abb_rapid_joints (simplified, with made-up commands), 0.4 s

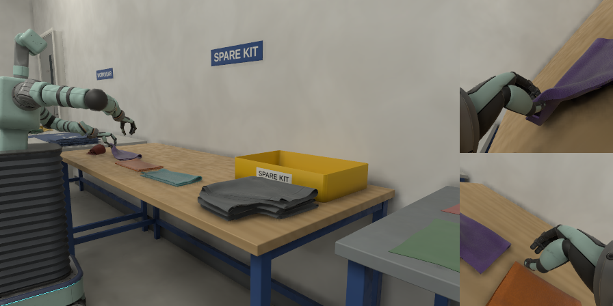R joints 68 66 -67 122 57 -61 102, 503 -117 168, 9 36 -93, 98 11 13, 21, tips 13 23 104, 18 56 105, 4 56 105. L joints 34 56 -54 121 12 -75 100, 502 191 65, 45 -2 -89, -89 5 -45, 6, tips 14 -33 103, 18 -50 104, 3 -52 105. Torso joints 252. Base. Camera -74 -1925 349, 56 81 -16, 82 -57 0
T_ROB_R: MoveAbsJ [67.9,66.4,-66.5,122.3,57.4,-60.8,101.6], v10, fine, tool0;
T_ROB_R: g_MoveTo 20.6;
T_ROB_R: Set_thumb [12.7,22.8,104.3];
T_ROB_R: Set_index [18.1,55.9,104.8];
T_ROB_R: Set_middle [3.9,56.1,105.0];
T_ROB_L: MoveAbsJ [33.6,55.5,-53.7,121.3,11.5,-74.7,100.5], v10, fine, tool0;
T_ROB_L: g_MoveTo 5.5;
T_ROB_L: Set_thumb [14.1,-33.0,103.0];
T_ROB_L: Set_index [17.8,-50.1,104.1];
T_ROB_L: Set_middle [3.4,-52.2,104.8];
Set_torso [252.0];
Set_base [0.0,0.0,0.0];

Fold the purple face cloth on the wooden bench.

T_ROB_R: g_MoveTo 21.0;
T_ROB_R: Set_thumb [12.5,22.6,104.0];
T_ROB_R: Set_index [17.7,55.9,104.4];
T_ROB_L: g_MoveTo 9.6;
T_ROB_L: Set_thumb [12.4,-29.5,104.1];
T_ROB_L: Set_index [17.8,-53.2,104.9];
T_ROB_L: Set_middle [3.3,-52.6,104.5];
